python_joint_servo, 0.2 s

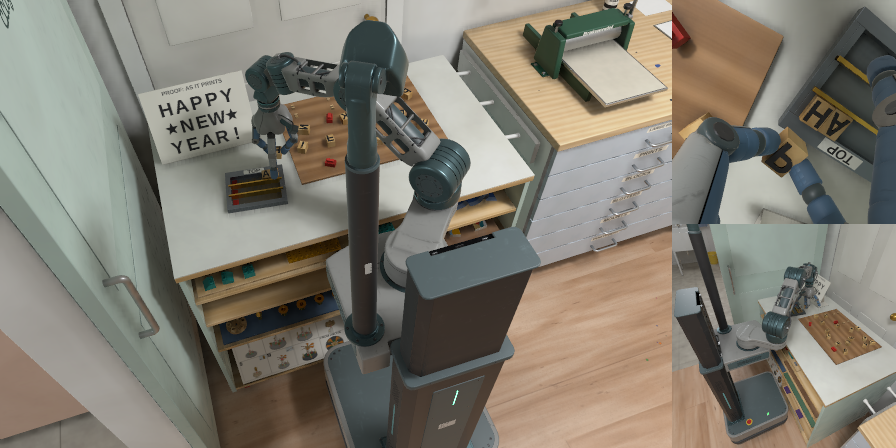R joints 40 -81 45 65 0 70 -31, 559 214 80, 0 0 -100, 31 95 0, 18, tips 0 -17 157, 97 0 156, 0 20 157, -102 0 154. Torso joints 584. Base. Camera -624 350 1206, 60 -15 -78, -30 -95 -5
arm.servo_j([0.705, -1.416, 0.788, 1.132, -0.004, 1.225, -0.536])
arm.gripper.move(0.018)
arm.move_thumb(0.000, -0.017, 0.157)
arm.move_index(0.097, 0.000, 0.156)
arm.move_middle(0.000, 0.020, 0.157)
arm.move_ring(-0.102, 0.000, 0.154)
torso.move(0.584)
base.move(0.000, 0.000, 0.000)

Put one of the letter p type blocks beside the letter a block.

arm.servo_j([0.576, -1.379, 0.827, 1.079, -0.004, 1.238, -0.557])
arm.gripper.move(0.003)
arm.move_thumb(0.000, -0.004, 0.150)
arm.move_middle(0.000, -0.003, 0.145)
arm.move_ring(-0.098, 0.000, 0.155)
